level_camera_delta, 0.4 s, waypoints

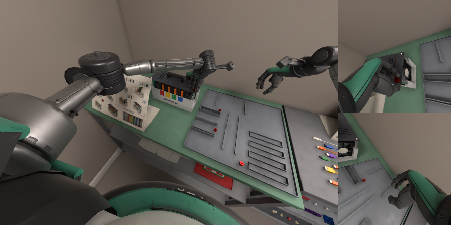R 433 334 418, 1 100 -1, 2 1 100, 28, tips 15 25 124, 24 68 125, 7 68 125, -10 40 66, -21 39 60. L 138 387 491, -1 100 0, 8 0 -100, 16, tips 15 -26 124, 24 -55 126, 6 -58 125, -10 -40 66, -21 -39 59. Base. Head 17 49. Camera 570, -1 77 64, 100 1 0

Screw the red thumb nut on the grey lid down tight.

R500500500t500500500i500499500m500500500r500500500l500500500 L500499498499599500484t501488497i498506497m499504498r500500497l500500497 B500500500 E500499
